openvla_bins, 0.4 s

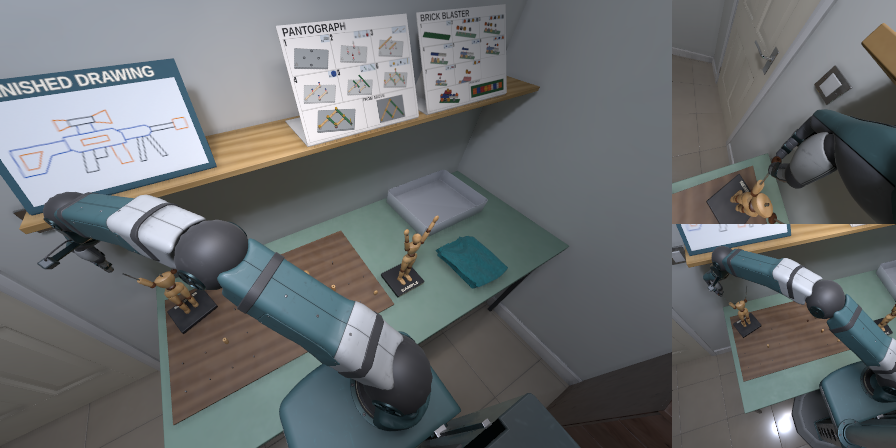R -596 110 652, 7 73 68, -91 -24 35, 2, tips 16 35 124, 15 60 126, 7 44 66. Base. Head -28 47. Camera 947, 0 -68 -73

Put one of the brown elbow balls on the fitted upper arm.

133 139 147 129 128 133 0 128 128 128 128 128 128 128 128 128 128 128 128 128 128
